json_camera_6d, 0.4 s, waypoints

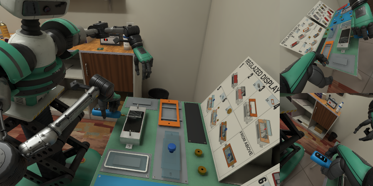R -146 86 788, -10 85 51, 12 -50 86, 26, tips 16 26 123, 23 68 125, 6 68 125, -10 33 88, -21 39 94. L 8 -92 929, 0 87 50, -59 -41 70, 42, tips 15 -18 124, 24 -75 125, 6 -76 125, -10 -40 66, -21 -39 60. Base. Camera 513, 1 -86 -51
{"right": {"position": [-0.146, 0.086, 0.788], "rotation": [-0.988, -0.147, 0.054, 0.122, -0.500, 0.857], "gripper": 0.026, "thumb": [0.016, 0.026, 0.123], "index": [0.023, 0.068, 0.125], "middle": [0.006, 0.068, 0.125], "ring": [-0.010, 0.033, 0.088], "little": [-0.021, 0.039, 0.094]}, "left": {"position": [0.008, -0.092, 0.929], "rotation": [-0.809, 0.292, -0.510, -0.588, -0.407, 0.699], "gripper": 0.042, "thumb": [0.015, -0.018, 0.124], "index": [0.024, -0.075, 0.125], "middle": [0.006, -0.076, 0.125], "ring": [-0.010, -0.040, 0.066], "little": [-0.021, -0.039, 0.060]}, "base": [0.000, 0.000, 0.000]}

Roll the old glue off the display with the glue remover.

{"right": {"position": [-0.145, 0.086, 0.790], "rotation": [-0.987, -0.154, 0.049, 0.120, -0.500, 0.857], "gripper": 0.011, "thumb": [0.016, 0.052, 0.114], "index": [0.022, 0.056, 0.121], "middle": [0.006, 0.056, 0.121], "ring": [-0.010, 0.036, 0.092], "little": [-0.020, 0.039, 0.094]}, "left": {"position": [0.008, -0.092, 0.929], "rotation": [-0.809, 0.292, -0.510, -0.588, -0.408, 0.699], "gripper": 0.043, "thumb": [0.015, -0.019, 0.124], "index": [0.024, -0.075, 0.125], "middle": [0.006, -0.076, 0.125], "ring": [-0.010, -0.040, 0.066], "little": [-0.021, -0.038, 0.059]}, "base": [0.000, 0.000, 0.000]}
